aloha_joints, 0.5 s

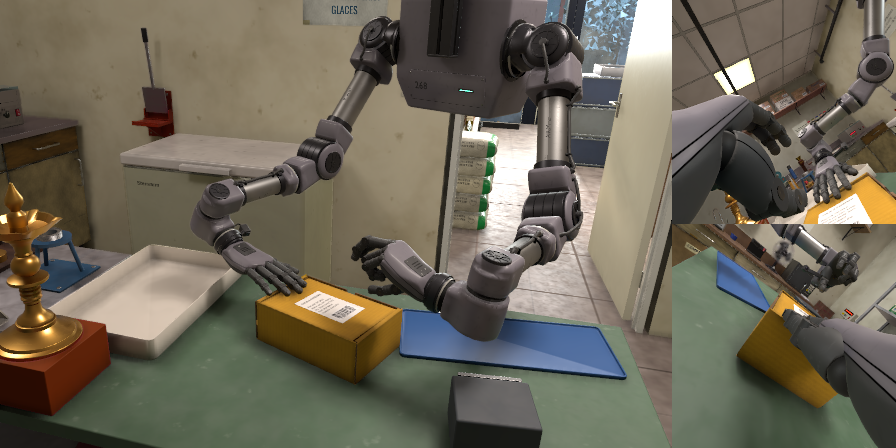R joints 33 2 54 59 -94 -96, 525 -109 34, -3 35 -94, -9 93 35, 31, tips 55 104 74, 30 145 96, 5 155 100, -20 146 96, -44 122 85. L joints 22 19 71 114 -91 -87, 507 146 182, 9 -86 -50, -2 50 -87, 50, tips 15 -15 124, 23 -79 125, 5 -79 125, -11 -40 66, -27 -38 59. Torso joints 588. Base. Camera 1206 712 607, -69 -64 -35, -69 73 3
[0.383, 0.326, 1.239, 1.998, -1.581, -1.527, 0.52, 0.015, -0.015, 0.124, 0.023, -0.079, 0.125, 0.005, -0.079, 0.125, -0.011, -0.040, 0.066, -0.027, -0.038, 0.059, 0.573, 0.030, 0.948, 1.027, -1.642, -1.676, 0.32, 0.055, 0.104, 0.074, 0.030, 0.145, 0.096, 0.005, 0.155, 0.100, -0.020, 0.146, 0.096, -0.044, 0.122, 0.085, 0.588, 0.000, 0.000, 0.000]

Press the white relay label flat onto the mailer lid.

[0.384, 0.325, 1.239, 1.997, -1.581, -1.527, 0.52, 0.015, -0.015, 0.124, 0.023, -0.079, 0.125, 0.005, -0.079, 0.125, -0.011, -0.040, 0.066, -0.027, -0.038, 0.059, 0.540, 0.115, 1.227, 1.121, -1.792, -1.472, 0.31, 0.055, 0.104, 0.074, 0.030, 0.143, 0.097, 0.004, 0.153, 0.102, -0.020, 0.144, 0.098, -0.044, 0.122, 0.085, 0.588, 0.000, 0.000, 0.000]
